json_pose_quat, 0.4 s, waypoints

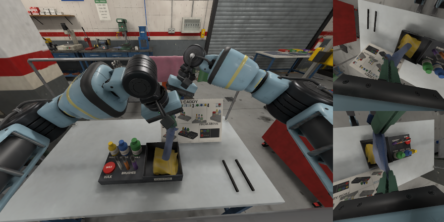R 492 -49 1172, -9 37 -92, 0 93 38, 4. L 381 -41 1177, 22 -38 -90, -1 92 -39, 4. Base. Camera 99 -5 1454, 79 -4 -62, -5 -100 0
{"right": {"position": [0.492, -0.049, 1.172], "rotation": [0.043, 0.010, -0.981, -0.191], "gripper": 0.004}, "left": {"position": [0.381, -0.041, 1.177], "rotation": [0.106, -0.025, 0.975, -0.195], "gripper": 0.004}, "base": [0.000, 0.000, 0.000]}

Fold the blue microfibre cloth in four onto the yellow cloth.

{"right": {"position": [0.489, -0.069, 1.127], "rotation": [0.044, 0.008, -0.991, -0.126]}, "left": {"position": [0.379, -0.064, 1.133], "rotation": [0.107, -0.022, 0.985, -0.131]}}
